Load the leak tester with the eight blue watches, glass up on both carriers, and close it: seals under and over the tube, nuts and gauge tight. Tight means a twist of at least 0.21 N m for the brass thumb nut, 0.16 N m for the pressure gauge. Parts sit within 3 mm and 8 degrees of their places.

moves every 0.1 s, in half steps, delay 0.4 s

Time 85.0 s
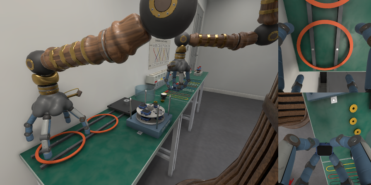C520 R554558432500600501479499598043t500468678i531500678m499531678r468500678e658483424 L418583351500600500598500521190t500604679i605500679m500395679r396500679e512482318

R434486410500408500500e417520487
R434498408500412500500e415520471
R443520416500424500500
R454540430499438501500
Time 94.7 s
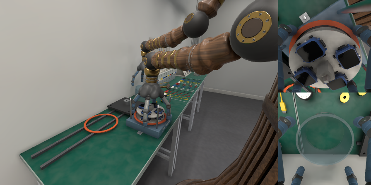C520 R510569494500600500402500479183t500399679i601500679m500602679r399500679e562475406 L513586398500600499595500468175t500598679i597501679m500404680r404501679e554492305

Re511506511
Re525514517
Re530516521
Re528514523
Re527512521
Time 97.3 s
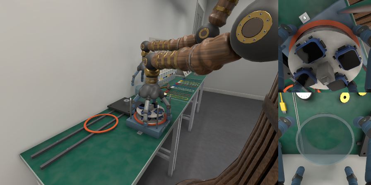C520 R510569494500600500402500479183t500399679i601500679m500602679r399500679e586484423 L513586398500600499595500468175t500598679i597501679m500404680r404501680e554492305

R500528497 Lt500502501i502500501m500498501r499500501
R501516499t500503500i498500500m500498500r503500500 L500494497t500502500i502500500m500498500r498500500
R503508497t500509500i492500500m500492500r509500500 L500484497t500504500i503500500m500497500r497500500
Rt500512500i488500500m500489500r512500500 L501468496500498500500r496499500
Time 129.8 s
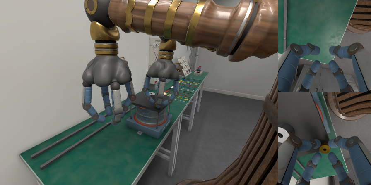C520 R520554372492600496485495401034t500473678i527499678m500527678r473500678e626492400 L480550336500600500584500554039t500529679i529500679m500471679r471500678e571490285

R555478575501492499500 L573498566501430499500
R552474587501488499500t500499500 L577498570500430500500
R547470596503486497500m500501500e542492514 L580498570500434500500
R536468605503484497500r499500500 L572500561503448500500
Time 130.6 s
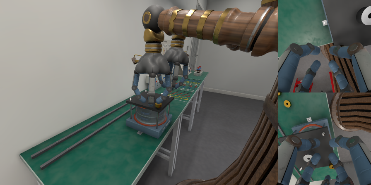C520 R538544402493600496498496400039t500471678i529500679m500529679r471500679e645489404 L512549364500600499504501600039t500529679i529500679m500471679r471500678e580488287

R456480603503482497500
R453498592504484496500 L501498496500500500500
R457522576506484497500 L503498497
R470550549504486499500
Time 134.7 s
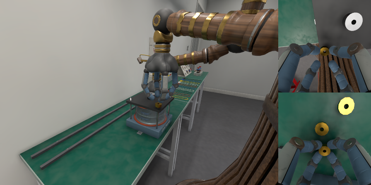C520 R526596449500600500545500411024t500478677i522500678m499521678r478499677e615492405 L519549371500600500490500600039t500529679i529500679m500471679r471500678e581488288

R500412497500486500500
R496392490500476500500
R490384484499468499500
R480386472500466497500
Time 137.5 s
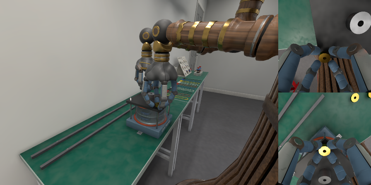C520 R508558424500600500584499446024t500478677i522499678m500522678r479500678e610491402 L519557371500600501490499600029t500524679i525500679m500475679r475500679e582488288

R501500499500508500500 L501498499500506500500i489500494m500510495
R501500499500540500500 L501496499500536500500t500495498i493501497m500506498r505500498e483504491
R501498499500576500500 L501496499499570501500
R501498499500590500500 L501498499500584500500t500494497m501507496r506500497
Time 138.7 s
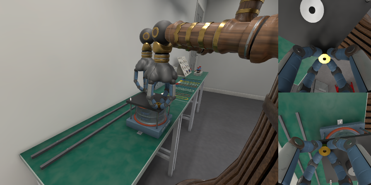C520 R508558424500600500488500401024t500478677i522499678m500522678r479500678e610491402 L519558371500600500581500559024t500522677i522500677m501479677r479500677e574489283

R503498500500592500500 L504496499500586500500
R501498499499592499500 L504498499500586500500
R503498497499592499500 L504498499500586500500e476500490
R503498497500592500500 L504496499500586500500
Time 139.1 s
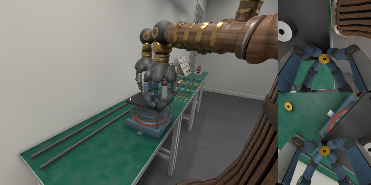C520 R508558424500600500425500433024t500478678i522499678m500521678r479500678e610491402 L519558371500600500600500495024t500522677i522500677m501479677r479500677e571489281

R503498497500592500500 L504498499500586500500
R503498497500592500500 L503498497500586500500
R503498497500592500500 L503496497500586500500
R503498497500592500500 L503498497500584500500
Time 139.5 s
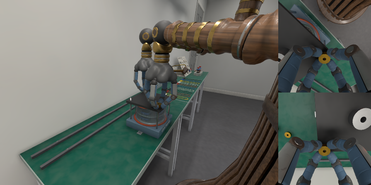C520 R508558424501600500400501499024t500478678i522500678m500521678r478500678e610491402 L519558371500600500575500434024t500522677i522500677m500479678r479500677e567489278

R503498497500592500500 L503498497500584500500r509502495
R503498497500592500500 L503496497500586500500
R503498497500592500500 L503498497500586500500
R501498499500592500500 L503498497499586501500
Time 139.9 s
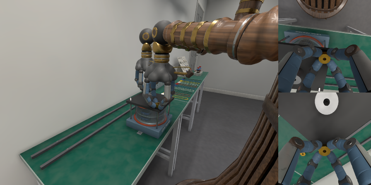C520 R508558424501600500425501566024t500478678i522500678m500521678r478500678e610491402 L519558371500600501517501401024t500522678i522500677m500479677r479500677e563489276

R501498499501592501500t500506497i490500496m500491496r509500496 L503496497499586501500t500494497i492501496m501508496r507501497
R501498499501592501500t500502499i497500499m500497499r503500499 L503498497500586500500t500498499i497500499m500503499r503500499
R501498499500592500500t500499500i501500500m500501500r499500500 L503498497500586500500t500501500i501500500m500499500r499500500e475500491
R501500499500570500500t500499500r499500500 L503498497500564500500t500501500i501500500m500499500
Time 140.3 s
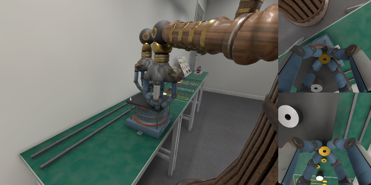C520 R508558424501600500487501599024t500478678i522500678m500521678r478500678e610491402 L519558371500600501452501412024t500522678i521500677m500479677r479500677e560489275

R501500499500534500500t500498499i502500499m500501499r498500499 L503498497500532500500t500501500i502500500m501498500r499500500
R501498499500486500500t500498500i502500500m500502500r498499500 L501498499500488500500t500502500i503500500m501497500r498499500
R501498499500438500500t500496500i504500500m500504500r496499500 L501498499500444500500t500504499i504500499m501496499r497499499
R503498500500414500500t500497500r497500500 L501500499500422500500i503500500m500497500r497499499
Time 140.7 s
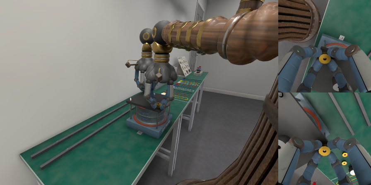C520 R508558424500600500554500584027t500476678i523500678m500523679r477500678e610491402 L519558371500600500409500459027t500524678i522499678m499478678r477501678e555489273

R503500500499408501500t500498500i503500500m500504500r497500500 L501500499500418500500t500503500i503500500m500496500r497500500
R503500500499408501500t500498501i503500500r497500500 L503498500500418500500t500502501i503501501m500497501r497500501
R501498499500408500500t500498501m500502500 L503498500500416500500i503501501m500497501
R501498499500406500500t500498501i502500501r498500501 L500500500500416500500t500501501r498500501
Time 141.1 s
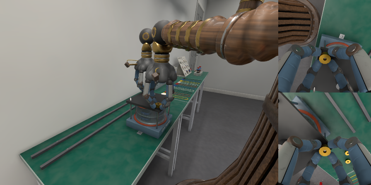C520 R508558424501600500541500591032t500474678i525500678m500525678r475500678e610491402 L519558371500600500414501448031t500526678i525499677m500475678r475501677e556489273

R501500499500408500500 L500500500500418500500i502500501
R503500500500408500500 L503498500500418500500t500501500r499500501
R503498500500408500500m500501500 L504498499500418500500
R503498500500408500500 L501500499499418499500
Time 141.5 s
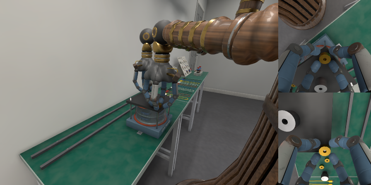C520 R508558424500600500462500593039t500471678i529500678m500529678r471500678e610491402 L519558371500600501471501404039t500529678i529500678m500471678r471500678e562489276

R501498499500408500500 L501500499499418499500
R501498499500408500500 L503498500500418500500
R501498499500408500500 L501498499500418500500
R501498499500408500500 L501500499500418500500e508500506
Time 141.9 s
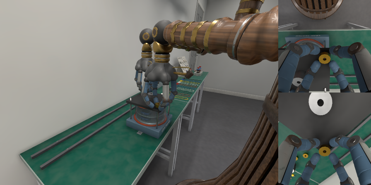C520 R508558424500600500410501544040t500470679i530500679m500530678r470500679e610491402 L519558371500600500535500406040t500530679i530500679m500471678r470500679e565489278

R501500499501408501500 L503500500500418500500
R500500500500408503500 L501498499500418500500
R503498500500408500500 L501498499500418500500
R503498500500408500500 L503500500500418500500
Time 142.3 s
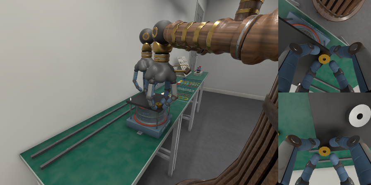C520 R508558424501600500404501474040t500470679i530500679m500530679r470500679e610491402 L519558371500600500584500446041t500530679i530500679m500471678r470500679e569489279

R501498499500408500500 L501500499500418500500
R501498499500408500500 L501498499501418501500
R501498499500408500500 L503498500501418501500
R501500499500408500500r501500500 L501498499500418500500
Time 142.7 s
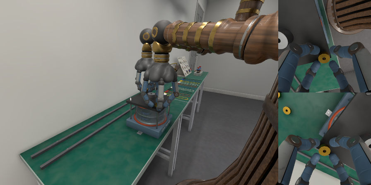C520 R508558424500600500445500416040t500470679i530500679m500530679r470500679e610491402 L519558371501600500600499508041t500530679i530500679m500471678r470500679e572489282

R503500500501430501500t500506500i494500500m500495500r507500500 L501498499500436500500t500494500i495500500m500505500r506500500
R503498500501466501500t500511500i488500500m500489500r512500500 L501500499500468500500t500489500i489500500m500511500r512500500
R501498499500488500500t500512500i488500500m500489500r512500500 L503500500500490500500t500489500i488500500m500511500r512500500
Rt500505500i494500499m500495500r507500499 Lt500498500i497500499m500503499r504500499
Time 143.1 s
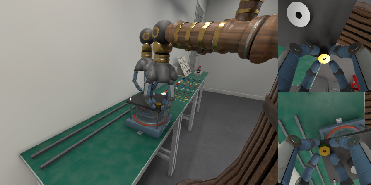C520 R508558424500600499505499400040t500470679i530500679m500530679r470500679e609491402 L519558371500600501580499560041t500530679i530500679m500471678r470500679e575489283

Rt500502499 Lt500497497i493500495m500506495r506500495
Rt500505497i491500495m500493496r509500495 Lt500493495i487501492m500512492r512500492
R503500497500502500500t500509495i486500493m500487493r514500492 Lt500491494i486501492m500513492r512500492
R503500497500526500500t500512494i483500491m499484492r517500491 L501496499500524500500m501512494r511500494
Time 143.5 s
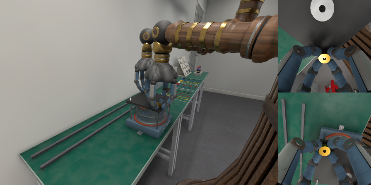C520 R508558424500600500539500408024t500479680i522500680m500523680r478500681e609491402 L519558371500600500557499582026t500523680i524500680m500477680r478500680e577489284

R501498499500564500500t500511494m499485492 L501496499500560500500t500494496i489500494m501509495r509500495
R501498499500586500500 L501496499500580500500t500495497i491501495m502508496r508499496
R501498499500592500500 L501496499500586500500t500494497i489501494m502510495r509499495
R503498497500592500500 L501496499501586501500t500493496i487502493m502512494r511499494
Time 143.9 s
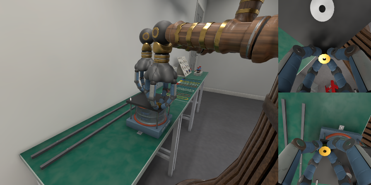C520 R508558424500600500536500407023t500479679i522499679m501521679r479500680e610491402 L519558371500600500560499580025t500522678i523500678m499478677r479500678e577489284

R503498497500592500500 L503496500501586501500
R501498499500592500500 L503496500500586500500
R501498499500592500500 L503496500500586500500t500493497
R501498499500592500500 L504496499500586500500
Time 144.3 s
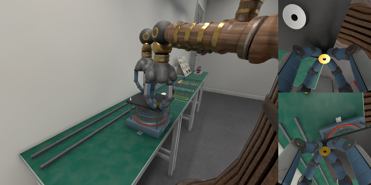C520 R508558424500600500472500404022t500479679i521499679m501521679r479500680e610491402 L519558371500600500595500531025t500522677i523499678m499478678r479501678e573489282

R501498499500592500500 L504496499500586500500
R501498499500592500500 L504496499500586500500
R501498499500592500500 L504496499500586500500
R501498499499592501500 L504496499500586500500
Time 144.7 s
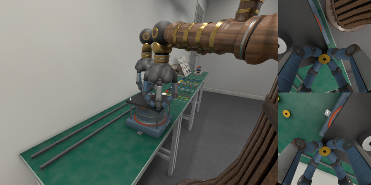C520 R508558424500600500420500439022t500479679i521499679m500521679r479500680e610491402 L519558371500600501596500473025t500522677i523499678m499478678r479501678e571489280

R501498499499592501500 L504496499500586500500
R501498499500592500500 L504496499500586500500i488503494m504512494r511498495e476500493
R501498499500592500500 L504496499500586500500
R501498499500592500500m500486493r517499491 L504496499500586500500
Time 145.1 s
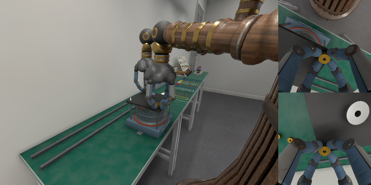C520 R508558424501600500400501507022t500479679i521499679m500521679r479500680e610491402 L519558371500600501558500419025t500522677i523499678m499478678r478501678e567489278

R501498499500592500500 L503496497500586500500
R501498499500594500500 L506496497500586500500
R501498499501594501500 L506496497501584501500
R501498499501592501500 L503498497501586501500
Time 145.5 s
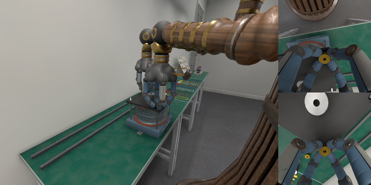C520 R508558424500600500430500571022t500479679i521500679m500521679r479500680e610491402 L519558371500600501495501400025t500522678i522500678m499478678r478501678e563489276

R501498499500592500500 L503498497499586501500r512498493
R501498499500592500500 L503498497499586501500
R501498499500592500500i485500493r516498492 L503498497500586500500i490501495m501510495r512498494
R501498499500592500500t500505498i493500497m500493497r508499497 L503496497500586500500t500497499i495500498m501505498r506499498
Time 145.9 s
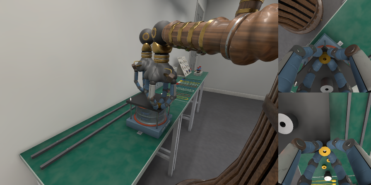C520 R508558424500600500504500600022t500479679i521500679m500521679r479500680e610491402 L519558371500600501428501431024t500522678i522501677m500479677r478501678e558489274

R501498499501592501500t500499500i501500500m500500501r500501500 L503496497500586500500t500501500i500499500m500499500r500500501e473498493
R503498500501580501500m500501500r499500500 L503498497500576500500i501500500r499500500
R503500500500548500500t500498499i501500499m500501499r499500499 L501498499500544500500t500501500i502500500m500498500r498500500
R503500500500508500500t500498499i501500499m499502499r498499499 L501500499500506500500t500502499i502501499m500497500r498500499
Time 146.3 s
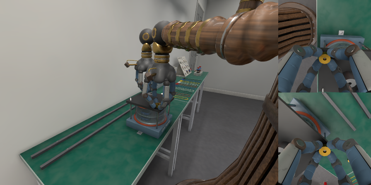C520 R508558424501600500569500572022t500479679i521500679m500521679r479500680e609491402 L519558371500600500400500491024t500522678i522501677m500479677r478501678e554489273

R503500500500458500500t500497500i503500500m499503500r497499500 L501500499500462500500t500503500i504501500m500496500r497500500
R501498499499420501500t500493501i508501500m499508500r491499500 L501498499500428500500t500504500i504500500m500496500r496500500
R501498499499408501500t500494500i507501500m500506500r493500499 L503498500500414500500r496500500
R503498500500408500500t500496500i504500500r495500499 L503500500500414500500t500502500i503499501m500497501r497499500
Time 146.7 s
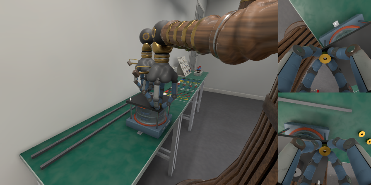C520 R508558424500600500594500533027t500477679i523499679m501523679r477501680e610491402 L519558371501600500406500535028t500524678i523500678m500477677r476501679e551488272

R503500500500408500500i501500500 L503500500500416500500t500502500m500497501r498499500
R501498499500408500500 L503498500499416501500t500502501i502500501r498499500
R501498499500408500500 L500498500499416501500i502500501
R503498500500408500500 L500498500500416500500m500499501
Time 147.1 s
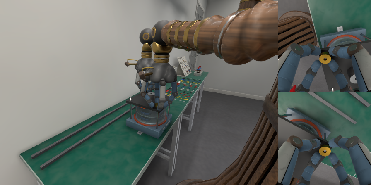C520 R508558424500600500560500580040t500470679i530500679m500530679r470500679e610491402 L519558371501600501402501482036t500528678i527501677m500473677r472501678e555489273

R503500500500408500500 L501500499500416500500
R503498500500408500500 L504500499500416500500
R501498499500408500500 L504498499500416500500
R501498499499408501500 L501498499500416500500
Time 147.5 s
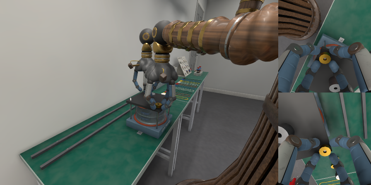C520 R508558424500600500492500600041t500470679i530500679m500530679r469500679e610491402 L519558371500600500434500425040t500530679i529500679m500471678r470500678e560489275

R501500499500408500500 L500500500500416500500e508502509
R501500499500408500500 L503500500501416499500
R500498500500408500500 L503498500501416499500
R501498501500408500500 L501498499500416500500
